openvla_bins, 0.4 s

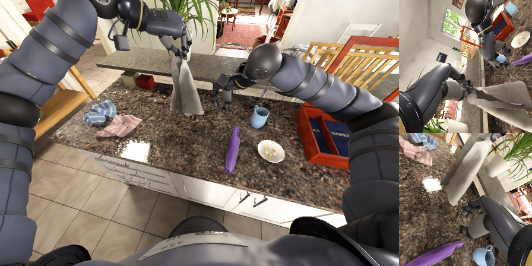R 79 -104 508, 0 63 78, -53 -66 53, 24, tips 15 27 124, 23 67 125, 6 67 125, -10 40 66, -21 39 59. L -52 -260 433, 25 15 96, -95 22 21, 0, tips 17 -38 125, 27 -49 125, 7 -47 124, -10 -43 56, -22 -41 51. Base. Head -6 52. Camera 547, 0 -62 -78

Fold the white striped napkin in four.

128 128 128 128 128 128 66 128 128 128 128 128 128 128 128 128 128 128 128 128 128 128 128 128 128 128 128 128 0 128 128 128 128 128 128 128 128 128 128 128 128 128 128 128 128 128 128 128 128
